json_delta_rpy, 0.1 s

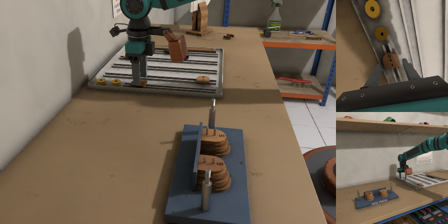R 837 89 837, 0 0 -100, -6 -100 0, 56. Camera 589 958 1213, 16 -86 -48, -98 -18 1

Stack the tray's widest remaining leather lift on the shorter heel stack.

{"arm": {"position": {"x": 0.2, "y": -0.7, "z": -1.9}}}
